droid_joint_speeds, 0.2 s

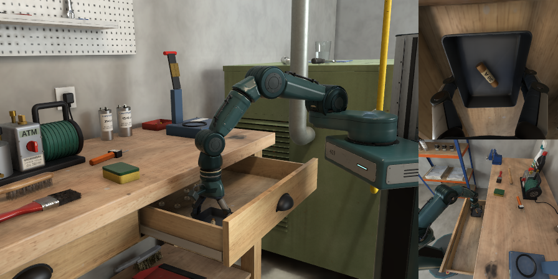R joints 51 -66 65 75 0 41 60, 536 -2 752, -1 0 -100, 71 -70 0, 95, tips 0 -55 123, 10 55 124, -10 55 124. Torso joints 641. Camera 700 931 1203, -17 -96 -22, -98 18 -2

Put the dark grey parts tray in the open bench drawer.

[-0.03, 0.04, 0.09, -0.04, 0.00, -0.06, -0.01, 0.24, 0.000, -0.035, -0.004, 0.000, 0.030, -0.002, 0.000, 0.029, -0.002, 0.000]
